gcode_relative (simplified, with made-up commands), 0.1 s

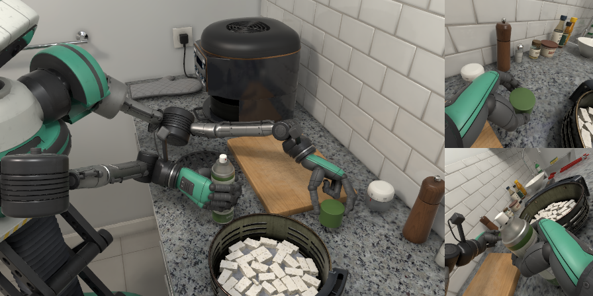R 487 236 111, 64 74 -24, 76 -65 2, 9, tips 16 34 120, 20 58 122, 4 56 121, -12 58 119, -27 73 109. L 701 299 62, 29 -63 -72, -93 -35 -6, 47, tips 15 -17 124, 24 -79 125, 5 -78 125, -10 -43 55, -22 -42 51. Camera 777 -385 673, -39 73 -56, 89 46 -1

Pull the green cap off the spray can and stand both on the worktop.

T1 G91 G1 X0.0 Y0.0 Z0.0 A0.0 B0.0 C0.0 S0.0
T2 G91 G1 X0.5 Y-0.7 Z-5.1 A0.0 B0.0 C0.0 S32.3
